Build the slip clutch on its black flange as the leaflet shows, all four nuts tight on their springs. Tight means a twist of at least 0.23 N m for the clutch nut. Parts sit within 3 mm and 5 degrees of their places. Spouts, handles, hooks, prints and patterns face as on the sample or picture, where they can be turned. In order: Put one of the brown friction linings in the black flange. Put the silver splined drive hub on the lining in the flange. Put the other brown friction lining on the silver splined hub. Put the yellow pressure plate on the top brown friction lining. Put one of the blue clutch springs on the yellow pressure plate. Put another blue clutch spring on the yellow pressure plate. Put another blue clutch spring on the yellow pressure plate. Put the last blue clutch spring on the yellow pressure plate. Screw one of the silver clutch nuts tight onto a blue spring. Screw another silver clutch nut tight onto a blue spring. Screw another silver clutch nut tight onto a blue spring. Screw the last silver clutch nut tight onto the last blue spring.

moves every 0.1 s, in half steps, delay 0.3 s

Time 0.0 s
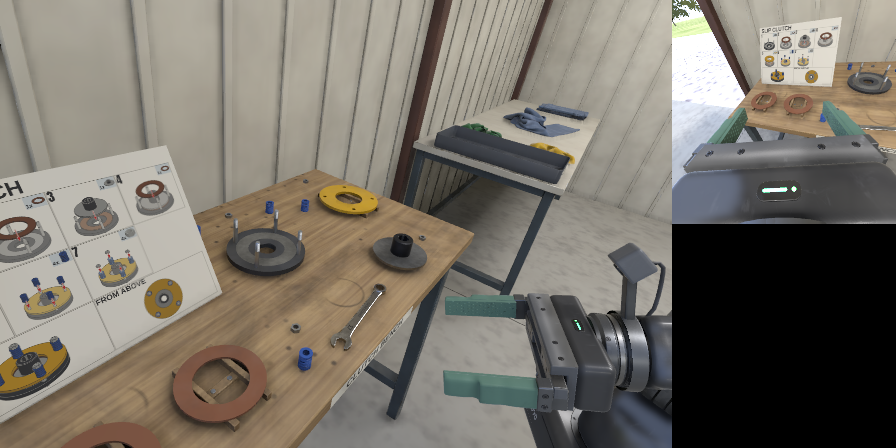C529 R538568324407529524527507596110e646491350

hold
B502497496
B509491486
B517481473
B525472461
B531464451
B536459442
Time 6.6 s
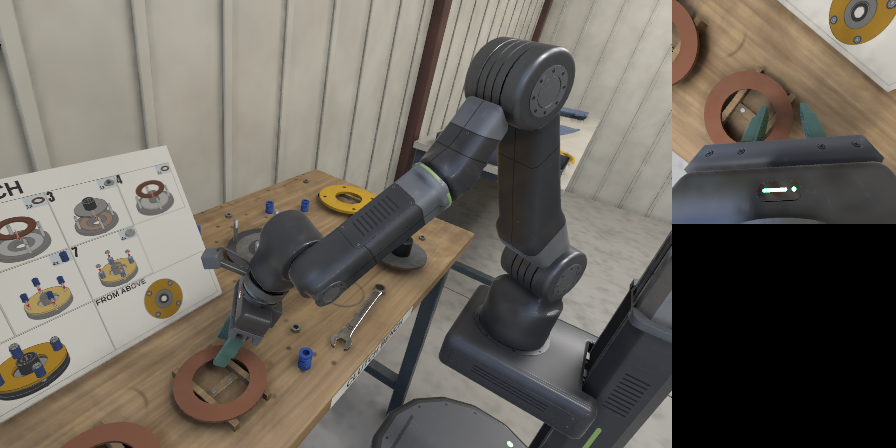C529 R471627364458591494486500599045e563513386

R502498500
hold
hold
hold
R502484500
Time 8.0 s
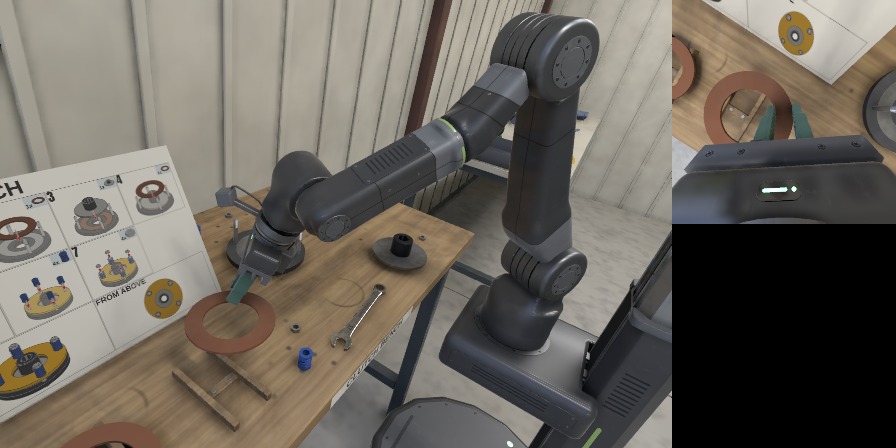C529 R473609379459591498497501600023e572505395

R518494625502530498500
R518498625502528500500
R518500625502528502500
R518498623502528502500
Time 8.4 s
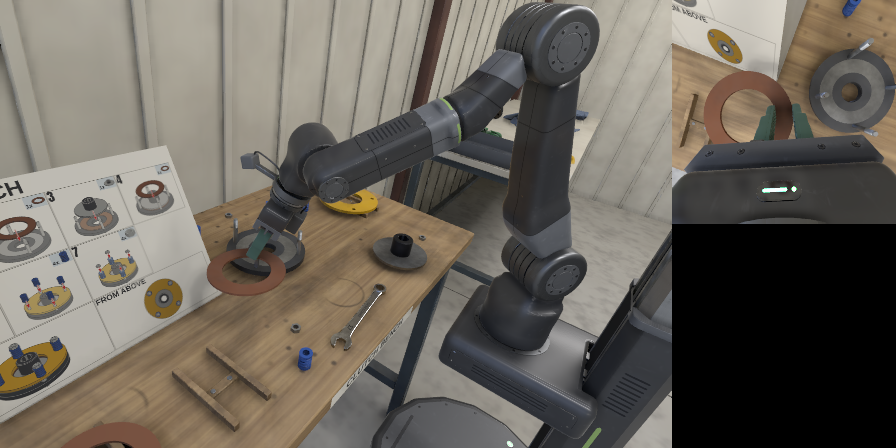C529 R477605409461592508520500598023e577501405

R517498616502526502500
R515498606502524502500
R512502587502520502500
R509506566502514502500
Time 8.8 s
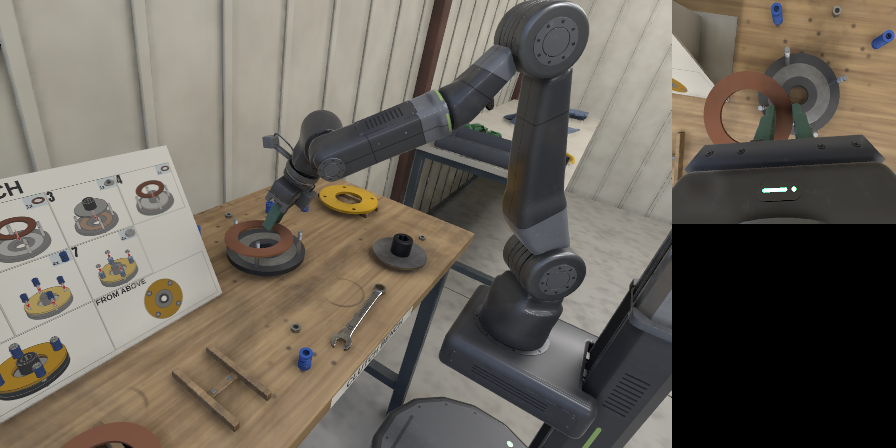C529 R481605436463591516540500592023e578500413

R508512540502508500500
R505512519500504500500
R503508507
hold
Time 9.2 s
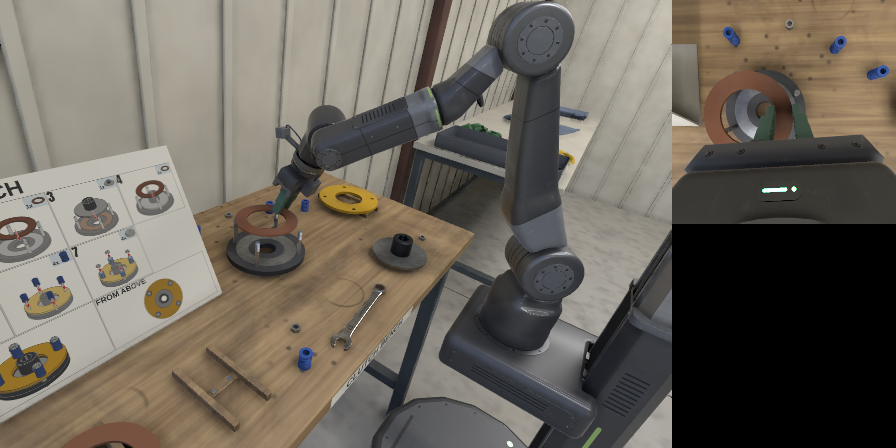C529 R483606453464591522552500586023e577500419

hold
hold
hold
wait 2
R502500498
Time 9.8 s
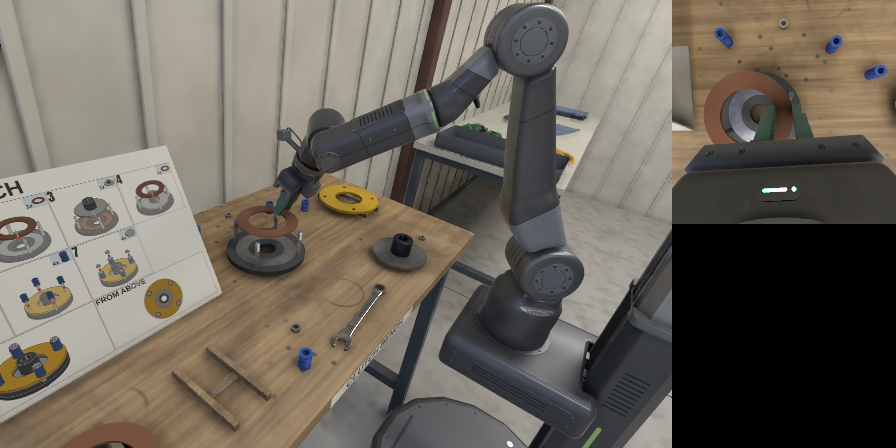C529 R483608455464591522553500585023e575501420

R504504499
R504508499
R502512500
R502514500
R502518500
R502524500
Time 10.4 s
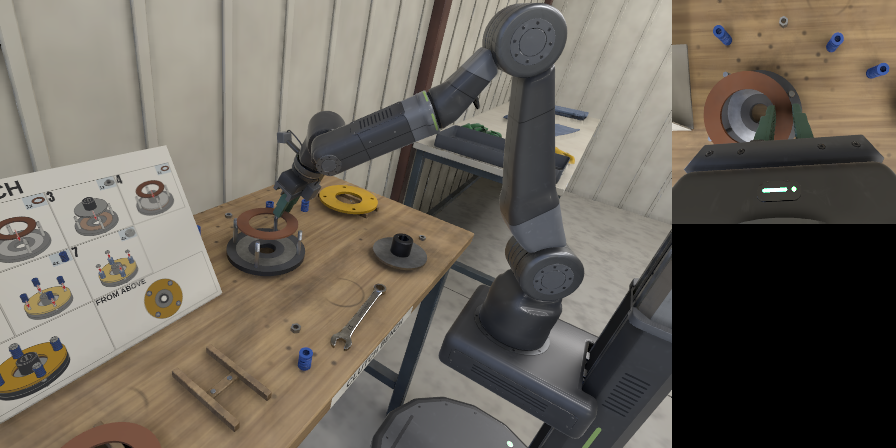C529 R483609455464591522553500585023e575501420

R502532500
R504536501
R502536498
R502534498
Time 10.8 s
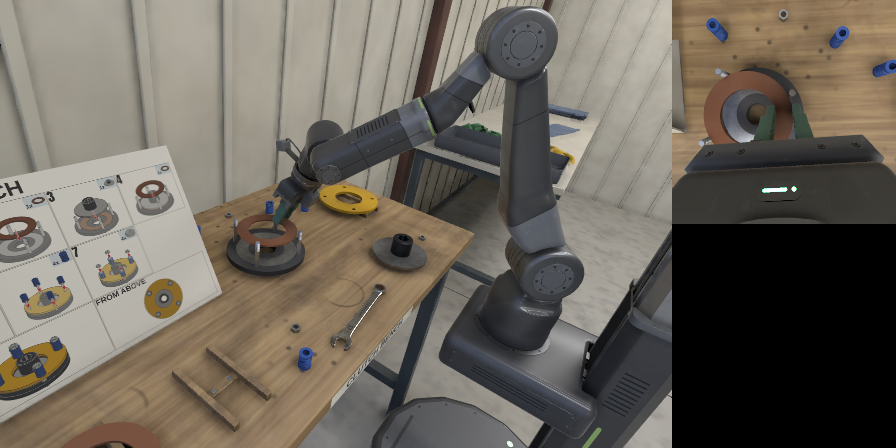C529 R483615455464591522553500585023e572503420

R502532500
R502524500
R504512501
hold
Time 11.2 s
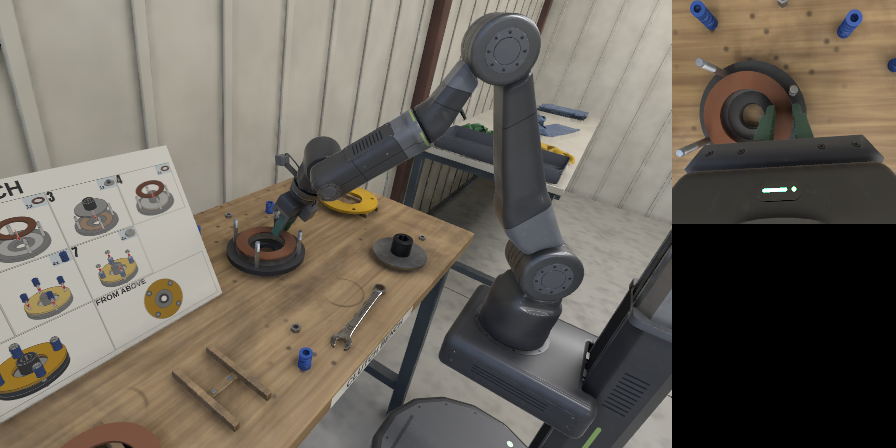C529 R483623455464591522553500585023e567505421

R502498500
hold
hold
R504498501500500500510
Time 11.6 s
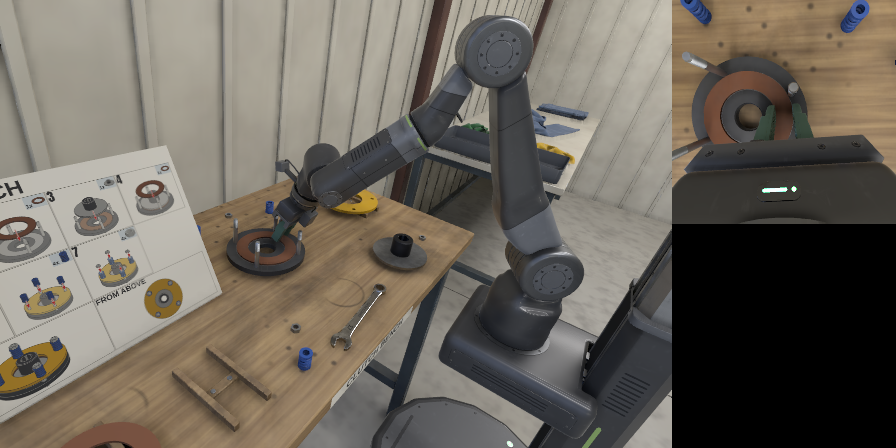C529 R483626455464591522553500585023e565507421

R504498501500500500507
hold
hold
R502496500
R502482498
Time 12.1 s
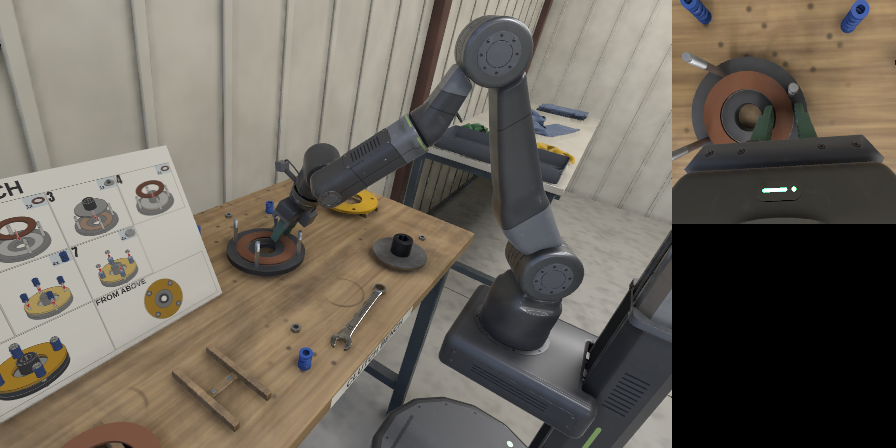C529 R483626455464591522553500585033e565507421

R502464498
R502440500
R504424501
R506426499
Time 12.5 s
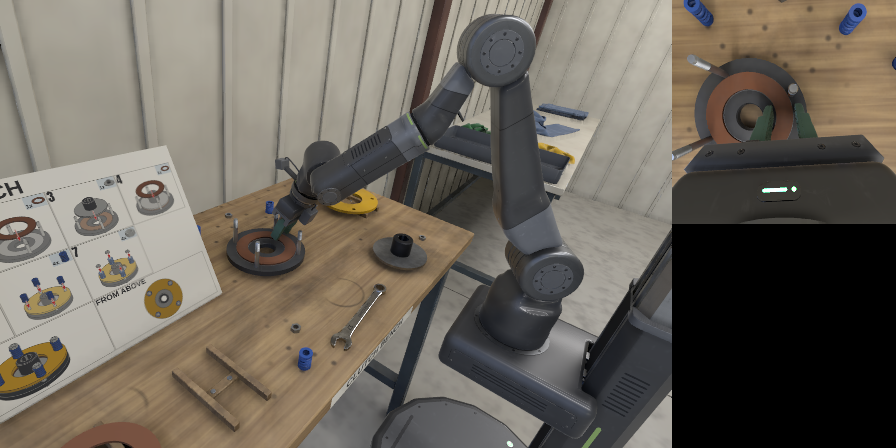C529 R483623455465591522553500585030e566506421

R514442500
R538460502
R571476501498502498540
R601492502497500495540
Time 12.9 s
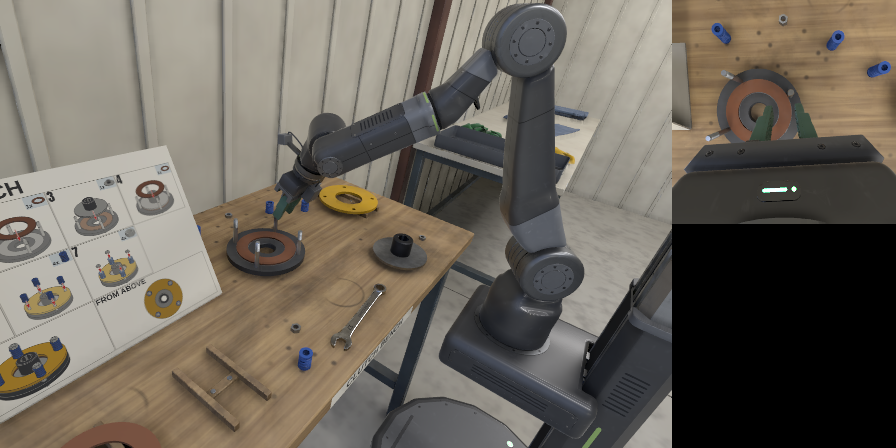C529 R484608455464591522553500585030e575501420

R621506504497500495540
R627512503497500495535
R627514503497500493500
R627514503497500493500
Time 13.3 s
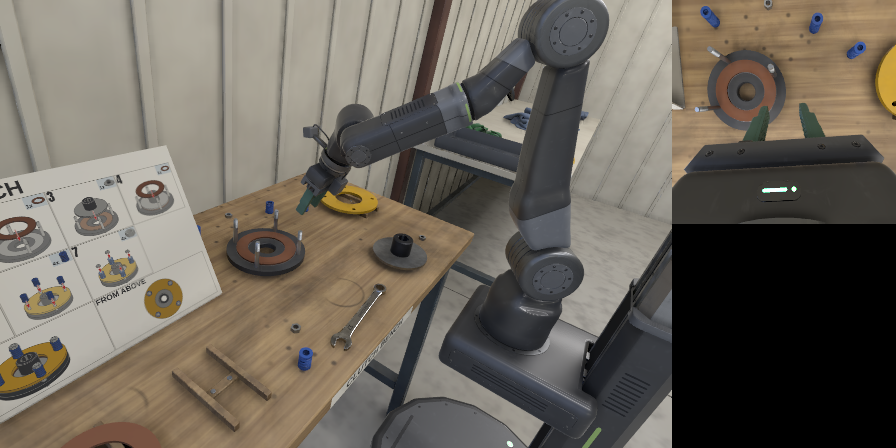C529 R501605455466592521553500585054e588496419

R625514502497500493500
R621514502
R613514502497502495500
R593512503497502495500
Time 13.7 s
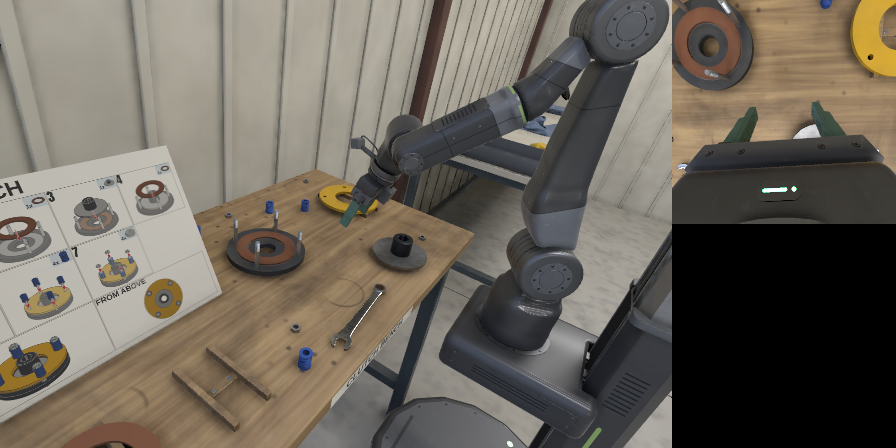C529 R529608455469593518553500585078e607492418

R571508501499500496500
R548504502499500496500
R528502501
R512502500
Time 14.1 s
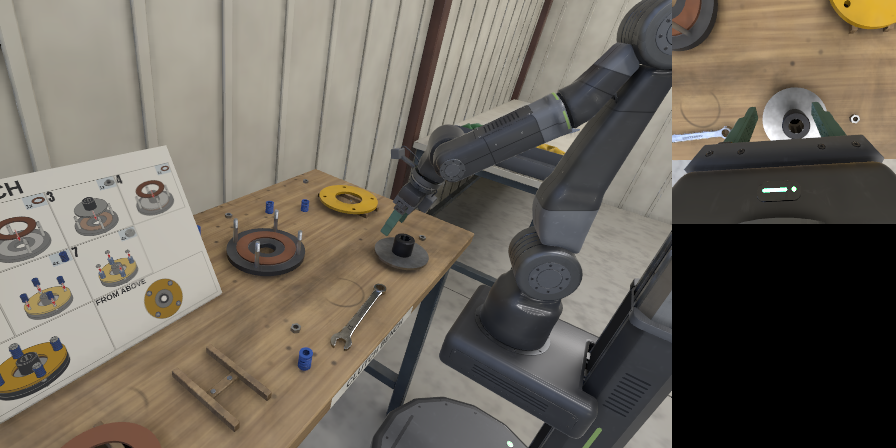C529 R552611456472595517553501585078e624491415

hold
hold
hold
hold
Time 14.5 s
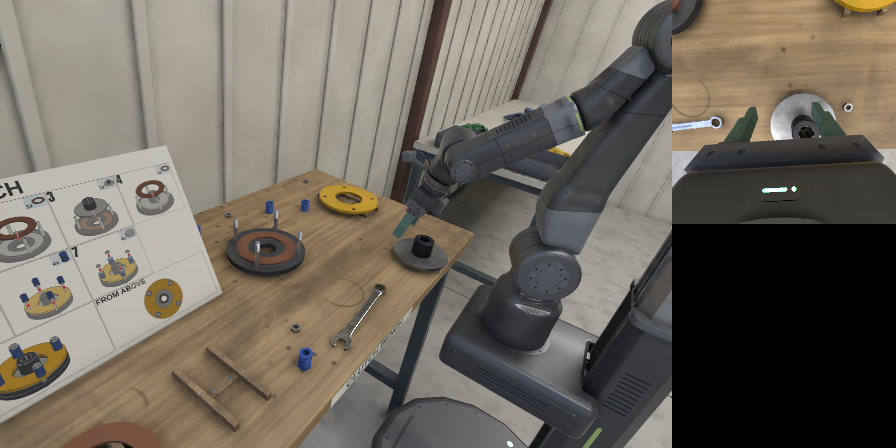C529 R557611456473595516553500585078e630491413

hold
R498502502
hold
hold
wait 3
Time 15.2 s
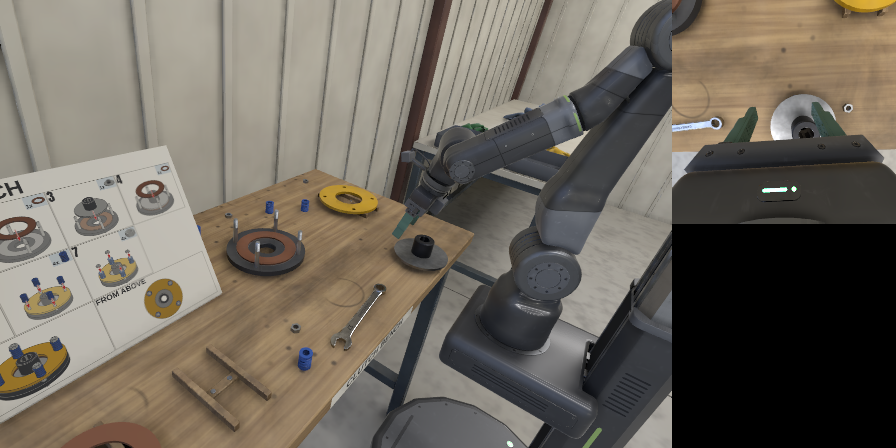C529 R557611456474595516553500585078e629491414

hold
R514500500
R530500503
R546500505
R556504505
R548516504
R534532504
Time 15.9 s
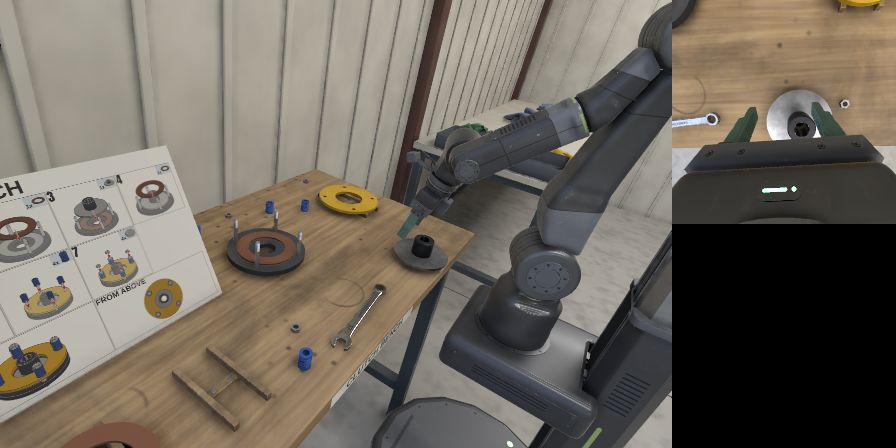C529 R561611456473595516553500585078e632491413

R516546503
R504550501
R500540500
R500526500
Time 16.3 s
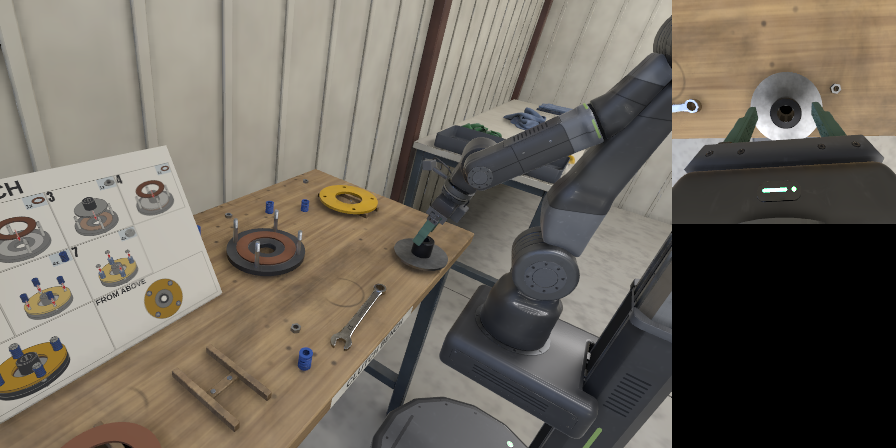C529 R571616457473595516553500585078e636492410

R500514500
R500508500500500500460
R500504500500500500460
R500502500500500500460
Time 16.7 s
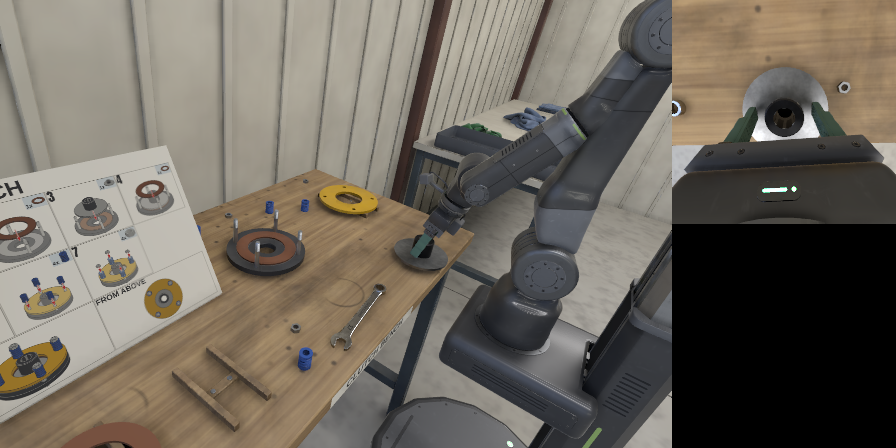C529 R571624457474595516553500585078e624491415

R500502500
hold
R500500500500500500460
R500500500500500500490
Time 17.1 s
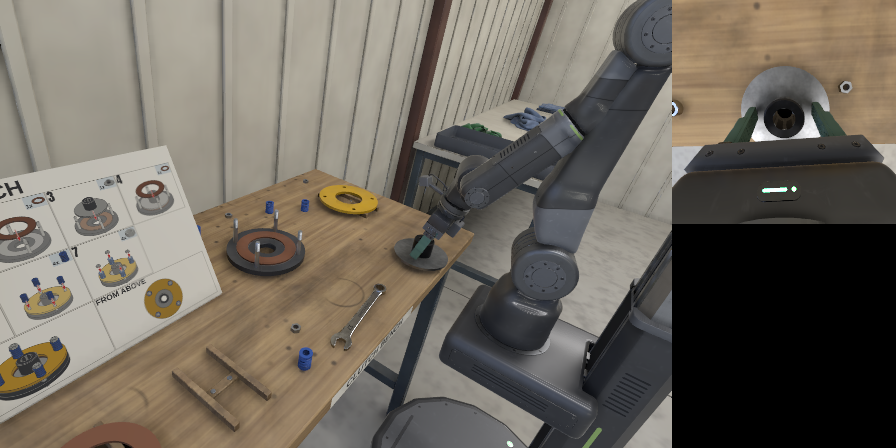C529 R571625457474595516553500585068e622491416

R500500500500500500490
R500500500500500500490
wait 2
R500486500
R496472499
R472458497500498500500
R449448492500496500500
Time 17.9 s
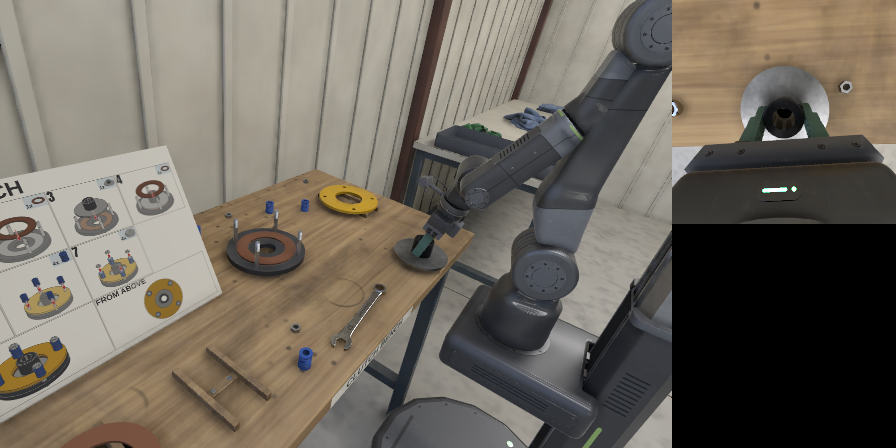C529 R571625457474595516553500585050e622491416

R419452487502496502500
R403460484502494502500
R395466485500494500500
R395466485500494502500
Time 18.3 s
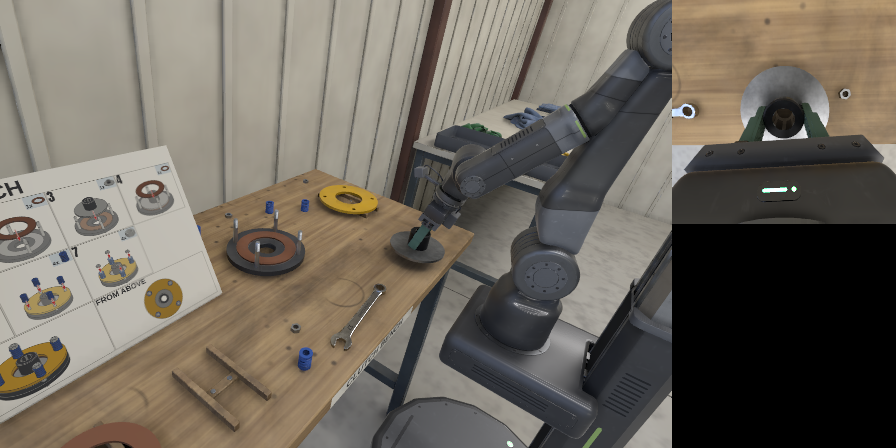C529 R565618456474595516552500585050e628491414

R395464483500494502500
R397464483500494502500
R395464483500494502500
R397464483500494502500
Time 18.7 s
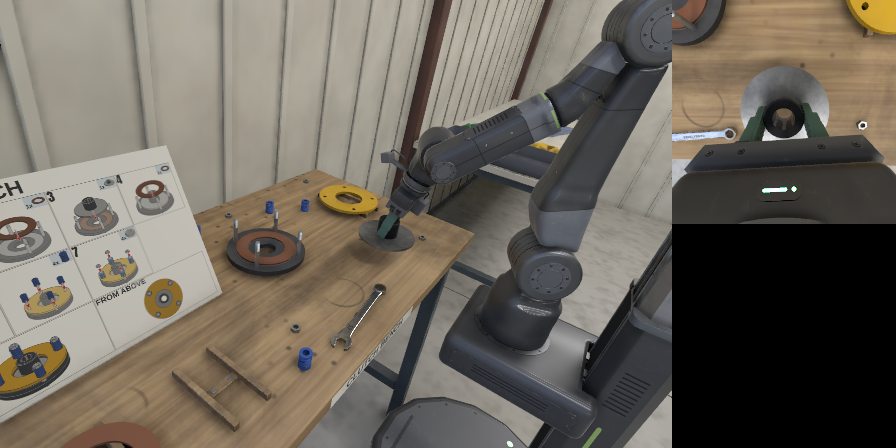C529 R543612453473595515549500587050e618491417

R397464485
R397466483502496502500
R397468483502494502500
R397472483500492502500
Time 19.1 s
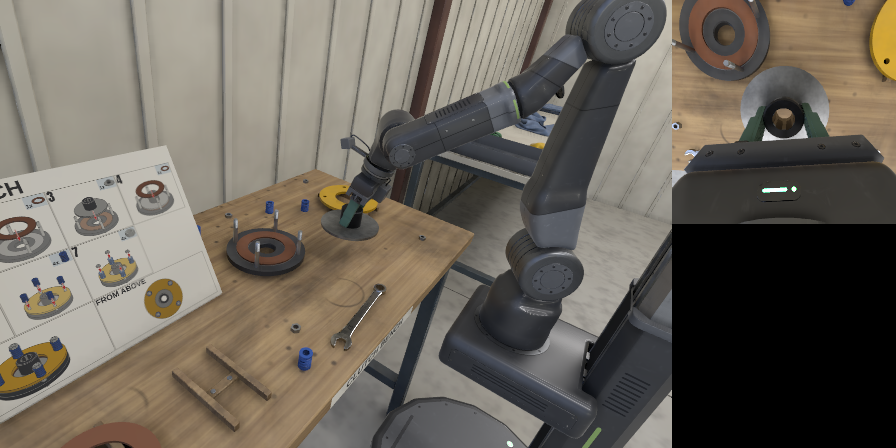C529 R523606450473595513545500589050e604492418

R399478484500494502500
R401488484500494502500
R417504486
R440520492500498500500
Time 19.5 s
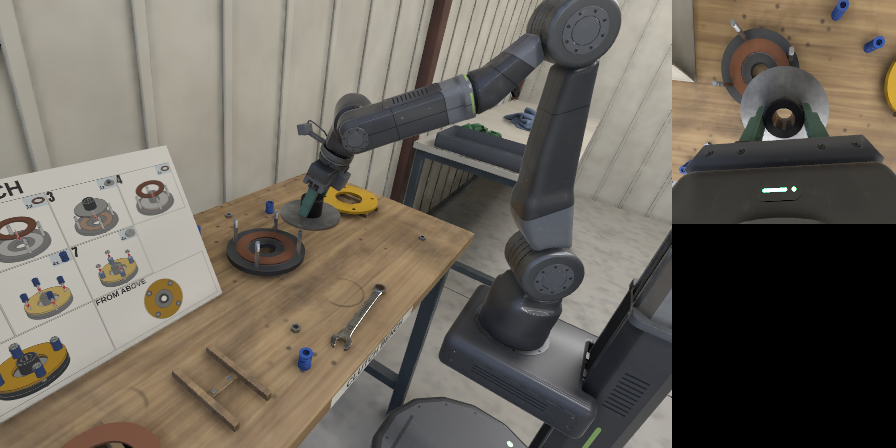C529 R496600446472595512541500591050e589496418

R468520495502498502500
R490514498
R504504501
R506496501500500500500
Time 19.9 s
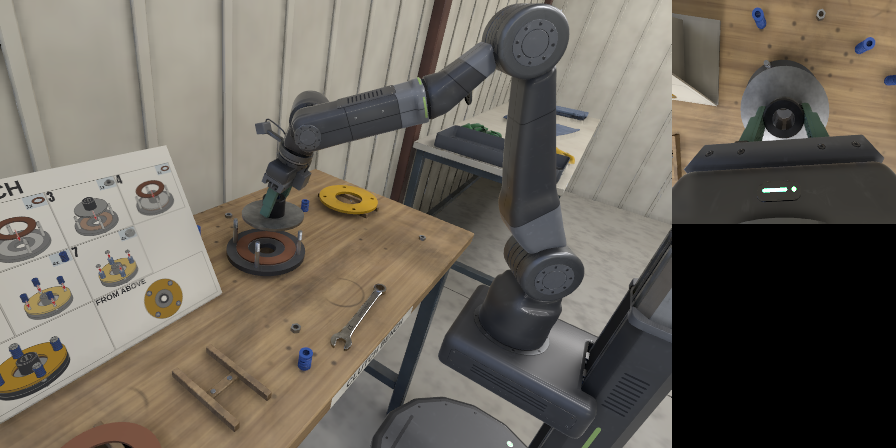C529 R479602443472595511538500592050e573502418

hold
hold
hold
hold
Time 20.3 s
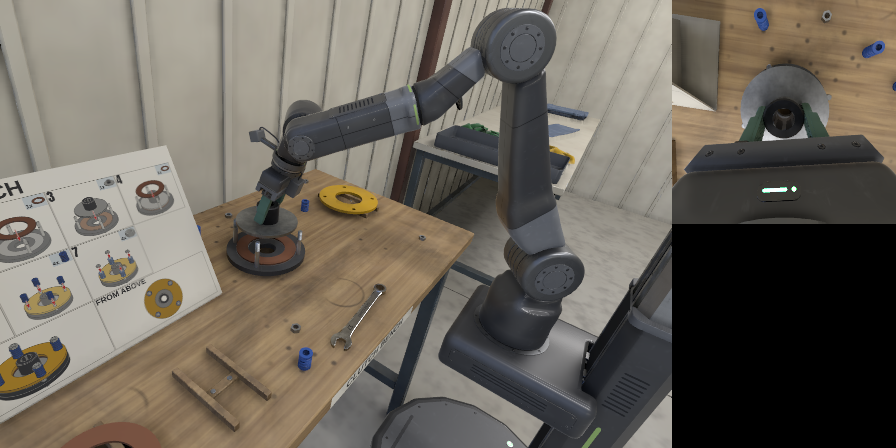C529 R476606443471595512538500593050e570503417

R506490501
R508488501
hold
hold
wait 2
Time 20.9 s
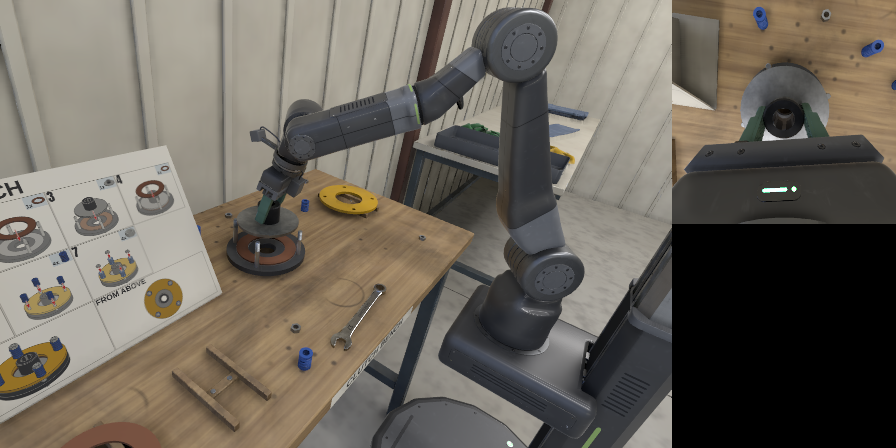C529 R476606443472595512538500593050e571503417

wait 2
R502494498
R502498498500500502500
R502502498
R504506501
R504508501
R504512501
R504526499
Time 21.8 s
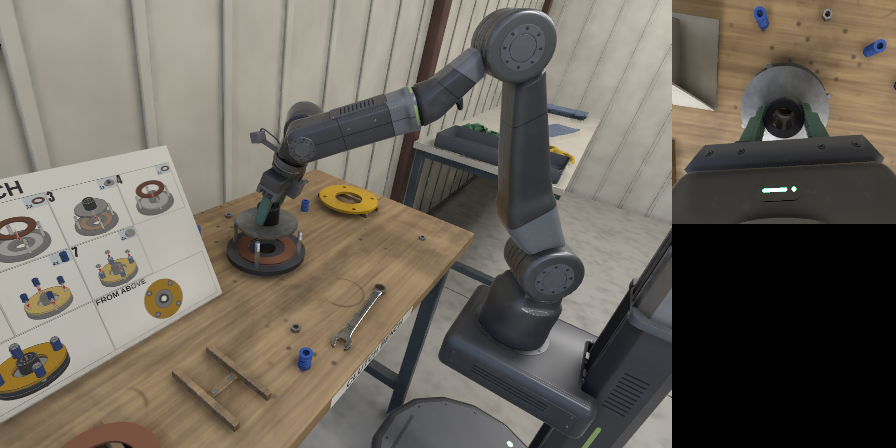C529 R476607442471595512538500593050e570503417

R504540499
R504544499
R504540501
R504524501
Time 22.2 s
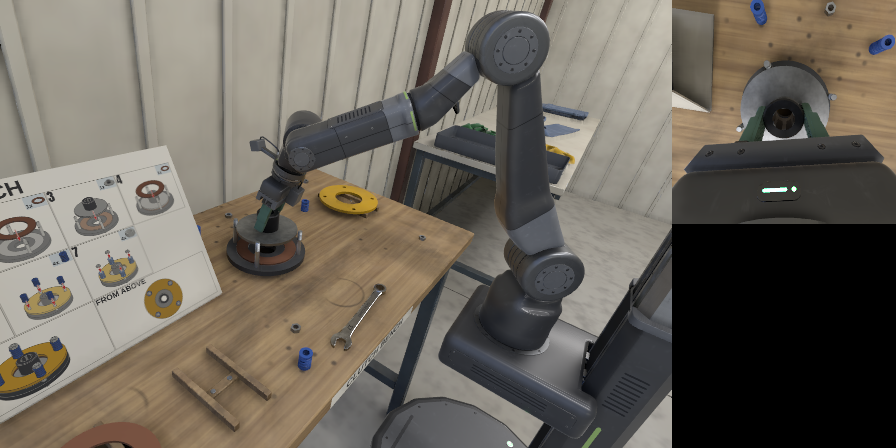C529 R476612442471595512538500593050e568505417

R504508501
hold
hold
R504502501500500500510
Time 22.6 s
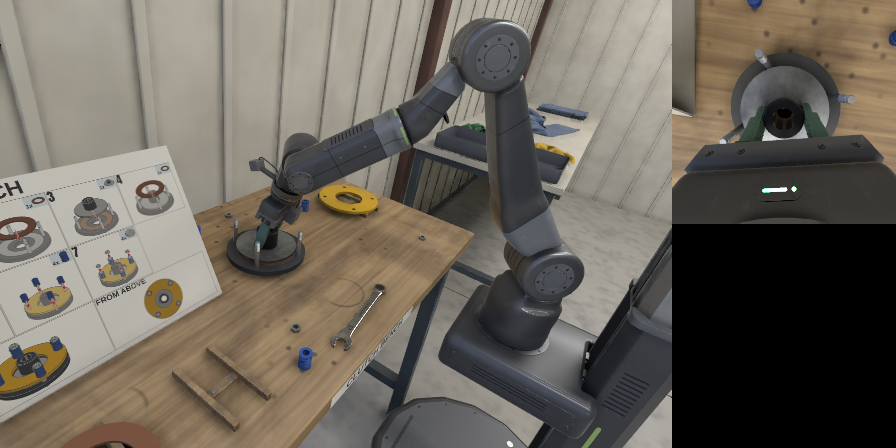C529 R476622443471595512538500593050e562508418

hold
hold
hold
hold
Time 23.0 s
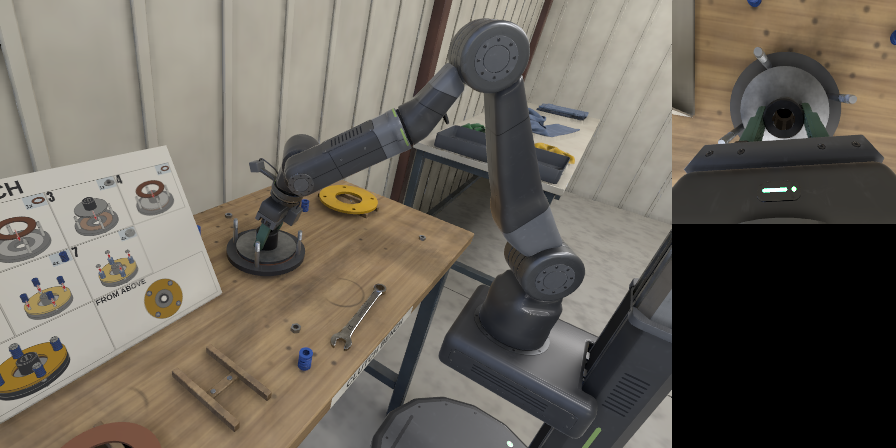C529 R476623442471595512538500593050e562508418

hold
R502496500
R502482500
R502462500
R504438499
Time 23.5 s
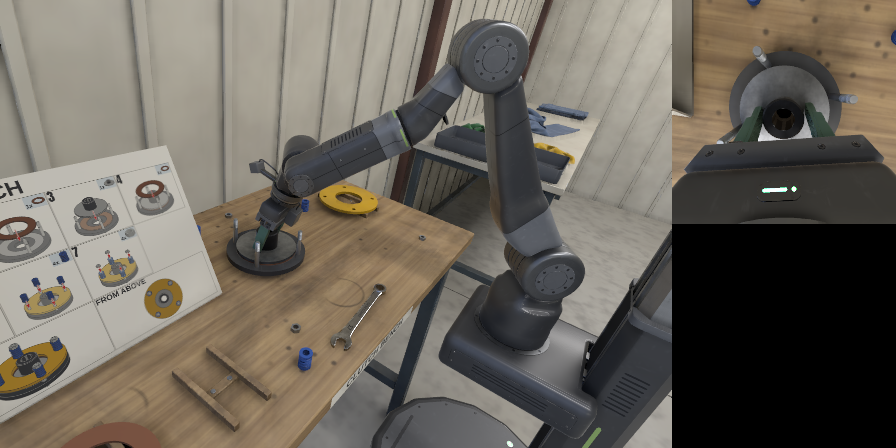C529 R476623443471595512538500593060e562508418

R502426498
R501432494
R498450486498498500500
R489470456498492500500
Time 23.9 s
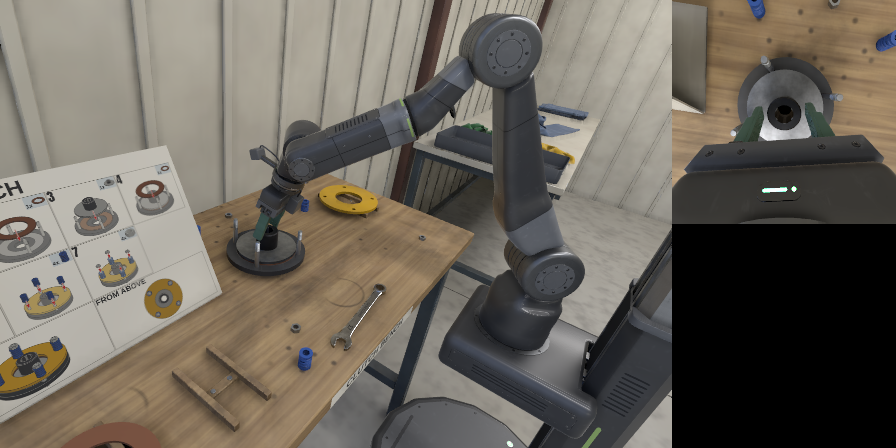C529 R476613442471595512538500593060e566506418

R480484424500488502486
R474498396500484502500
R471508382500482502500
R467514377499480504500
